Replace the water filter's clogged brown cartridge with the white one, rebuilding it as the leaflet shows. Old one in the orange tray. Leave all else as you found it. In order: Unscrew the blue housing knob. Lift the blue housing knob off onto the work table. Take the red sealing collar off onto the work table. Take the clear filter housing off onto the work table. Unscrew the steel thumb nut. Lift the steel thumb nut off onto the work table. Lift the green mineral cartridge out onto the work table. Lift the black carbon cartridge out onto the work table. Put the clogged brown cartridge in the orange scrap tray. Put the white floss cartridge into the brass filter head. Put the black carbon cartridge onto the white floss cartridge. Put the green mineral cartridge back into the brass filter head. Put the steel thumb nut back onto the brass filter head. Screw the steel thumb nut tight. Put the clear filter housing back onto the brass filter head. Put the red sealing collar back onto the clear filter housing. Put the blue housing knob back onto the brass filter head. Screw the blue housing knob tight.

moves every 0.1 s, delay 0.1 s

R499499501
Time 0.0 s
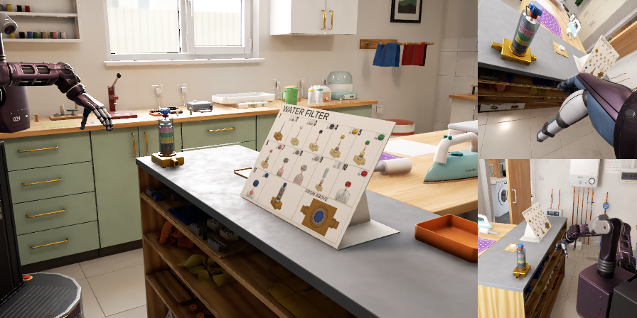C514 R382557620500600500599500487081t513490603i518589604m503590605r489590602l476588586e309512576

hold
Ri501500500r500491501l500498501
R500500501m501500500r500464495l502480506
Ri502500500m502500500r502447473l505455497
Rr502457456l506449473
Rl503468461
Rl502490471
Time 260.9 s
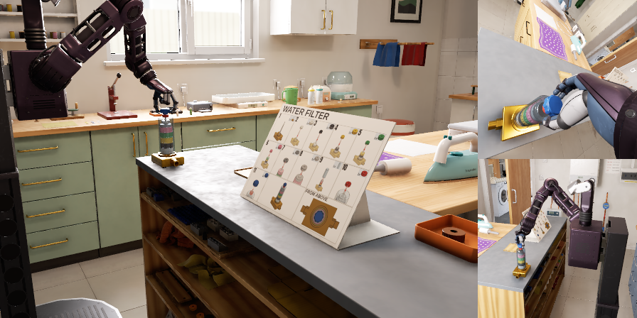C514 R433549659499600499600501505045t513510605i520568605m505568605r492534555l482533549e419464605

R500500501501443500500e533555423
R501500500501443500500e519551431
R501500499501446500500
R499499500501450500500
R499499501500454500500
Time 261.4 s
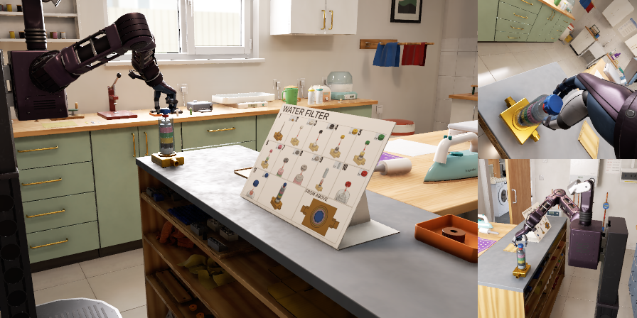C514 R433549659500600500553500585045t513510605i520568605m505568605r492534555l482532550e427483576

R500499502500456500500e502517486
R501500502501458500500e508532490
R501500501501457500500e511542494
R500500500500453500500e512542505
R498500500500447500500t500506500i500495500m500494500
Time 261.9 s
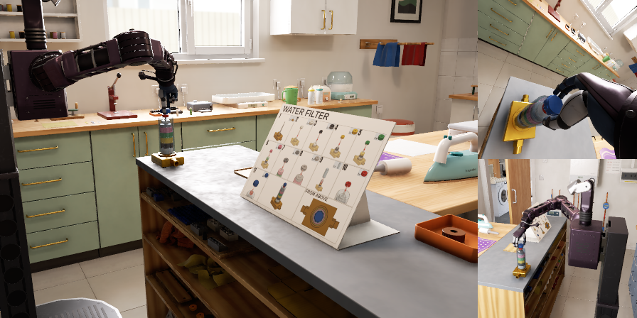C514 R434548659500600500479500598045t513510605i520568605m505568605r492534555l482532550e430498573

R498500501500443501500t500511500m500490500
R498500502501443501500i500495500m500495500e511511539
R498500502501452501500t500504500i500495500m500501500e507499537
R498499501501464500500t499499500i500495500m500502500e503490530
R498499500500479499500t500503499i500499500m500498500
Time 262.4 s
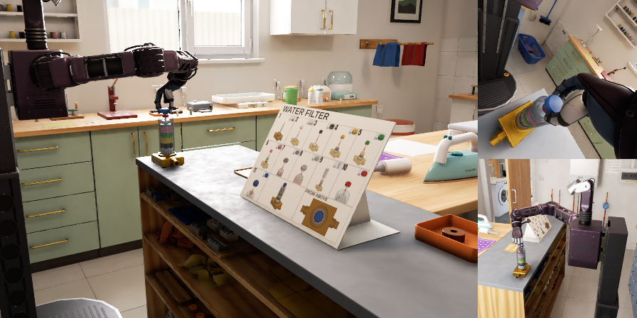C514 R434549660498600500412498547033t513517605i520562605m505564605r492534555l482532550e435502589

R498499499500494499500t500510498i499497499m500494499r500500499l500501499
R499500499499512499500t500512498r500500497l501500498
R499500500499526499500t501510498l501500498
R499500500500541499500t502510498i500496499m500495498l501500498e493492465
R498499500500551499500t502511497i500494499m500493498r500500498l501500498
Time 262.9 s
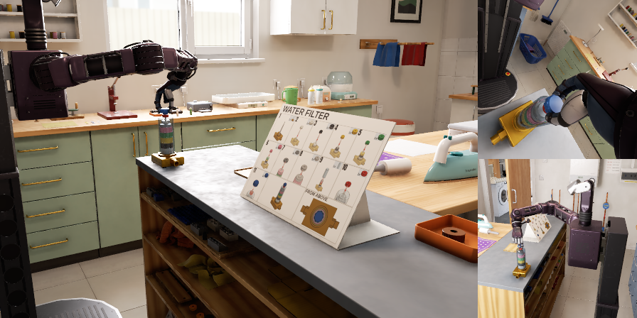C514 R434549659499600500427500568031t512518604i520562605m505562605r492534553l482533548e434500583

R498499500500555500500t502513497r500500498l501500498e487481463
R499500500500554500500t502515497i499492499m499491498r500500498l500500498
R499500500500549500500t503516497r500500498l500500498
R498499500500545499500r500500498l500500498
R497500500500543500500t503515496r500501498e494483499
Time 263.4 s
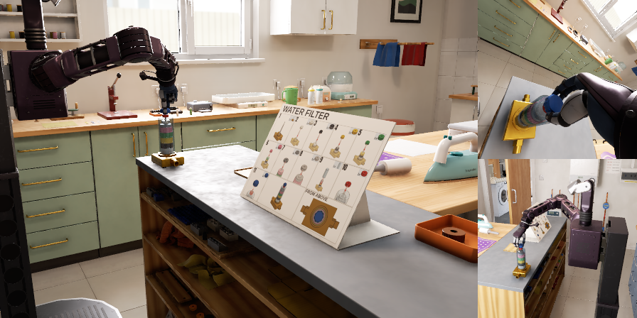C514 R434549659500600500508500600030t512520604i521562605m504561605r492533550l482533545e428488572

R497500501500543500500e501501503
R498500501500546500500e506507510
R499499501500551499500
R499499502499555499500t504515496i498491498r500501499l500501499e505484540
R498500502499557499500e497465556
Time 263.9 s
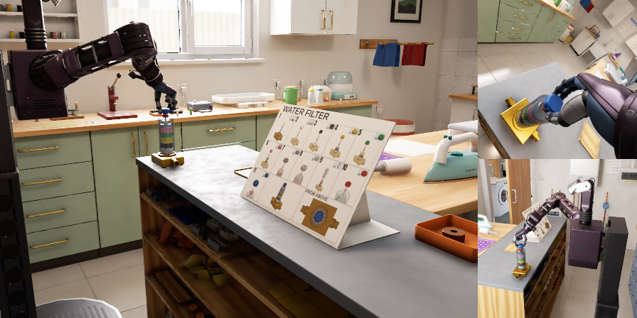C514 R434549659499600500579501561029t512519604i520562605m504561605r492535548l482533544e430486581

R498500502499558499500e485450567
R499499502499558499500e473447572
R499499501498559499500r499501499l500501500e464453573
R500499501498560499500e467471565
R500499501499559499500e472486555
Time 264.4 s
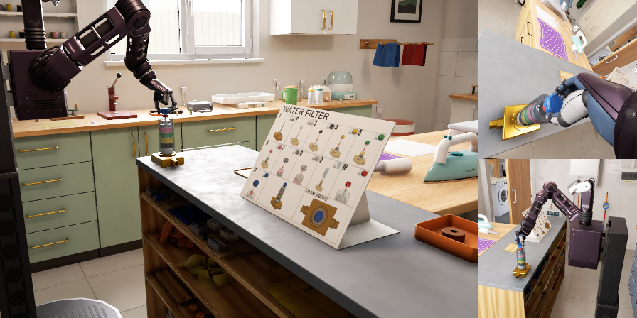C514 R433549659500600500593500464029t512519604i520561605m504560605r491536547l482535543e417464614

R500499501499552499500e481496541
R500499501499542500500i499493499m501494498e484499532
R500499501499527500500t502508499i500497500m500497499
R500499500499513500500t501500500i500501500m500501500
Rt501498500i500503500m500502500
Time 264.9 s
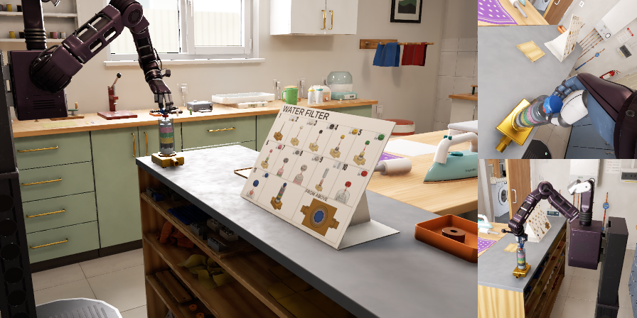C514 R434549659500600499555499417031t511517604i520561605m504561605r491536547l482535543e411463628

Rt501496500i500505500m500504500
R499500501500500500500t501494500i500506500m500507500r500499502l500500501
Rt501494500i500504500r501498503l501498503
Rt501496500m501503500r500498505l500499504
Rt501499500l500499502
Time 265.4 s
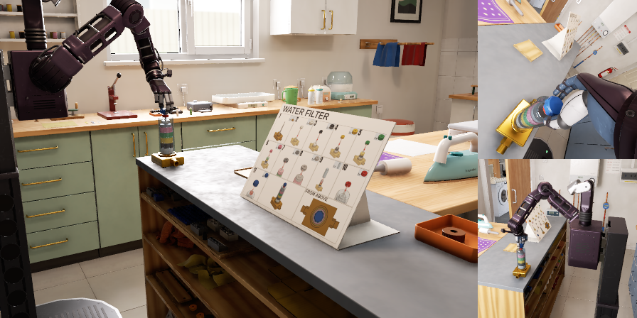C514 R434549659500600499554499416045t512510605i520568605m504568605r492534550l482533546e411464628

R498499501500492500500r500500502l500500501
R498499500500480500500t500501500r500500502l501500501
R499499500500465500500e497488485
R499500499500453501500r500500502l500500501e506492471
R499499500500445500500r500500502l500500501
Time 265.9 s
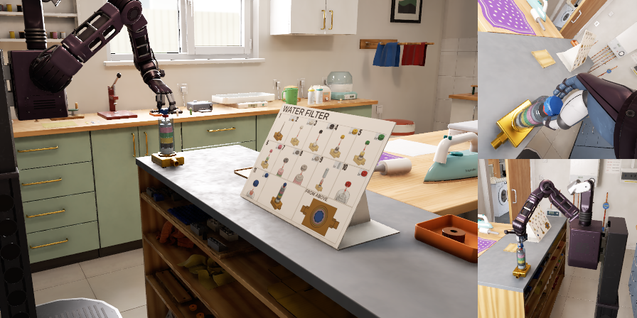C514 R434549659500600499585499448045t513510604i520568605m505568605r492534554l482533548e411460622

R499500500501443500500l500500501e522506449
R498500500501443501500l500500501e531521437
R498500500501443501500l500500501e536540427
R499500501501443500500e532553424
R501499500501443499500l501500501e520553431
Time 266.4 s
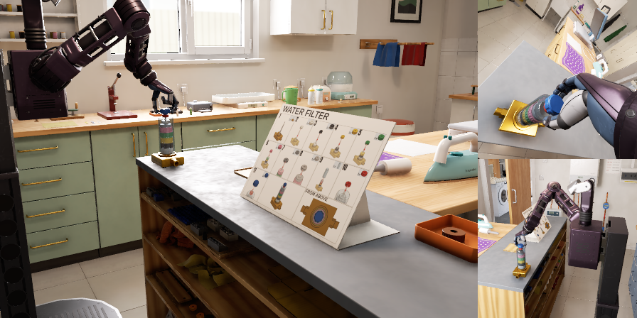C514 R433549660499600500589501545045t513511604i520568605m505568605r492534555l482533549e425473590

R501500500501446499500
R500500500500451500500
R499500501500455501500
R500499502500458501500e503521485
R501499501501459500500e508535488
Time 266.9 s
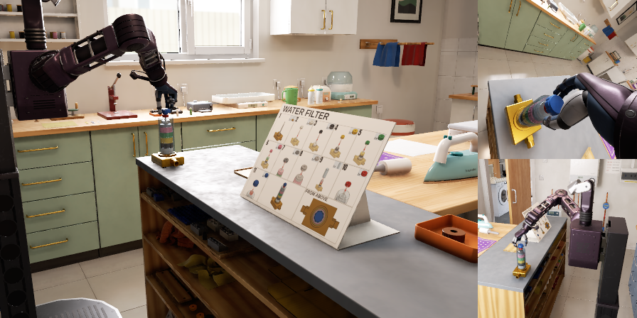C514 R433549660499600500524501597045t513511604i520568605m505568605r492534555l482533550e427485573

R501500500501457500500e511544494
R500500500501451500500e512541506
R498500501500447500500t500507500i500495500m500493500
R498500501500444500500t500510500m500490500
R498500502501445500500t500505500i500495500m500495500e510510537
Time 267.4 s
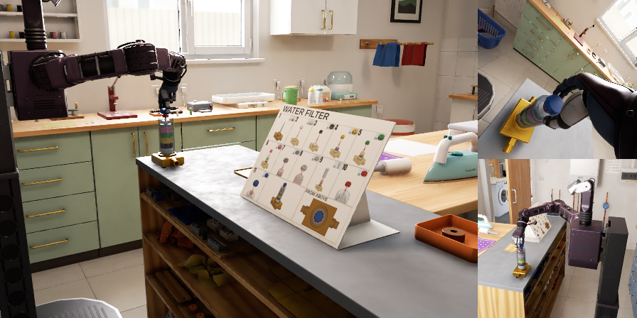C514 R434549659499600499442500582035t513516605i520564605m505563606r492534555l482533550e433503579

R498500501501453500500t500504500i500495500m500500499
R498499500500465500500t500501500i500499500m500499500e504496530
R498499500500481500500t499508498i500498499m500496499r500500499l500500499
R498499500500496499500t499515496i499496499m500492498r500500497l500500498
R498500500500513499500t499518496i499493499m500492498
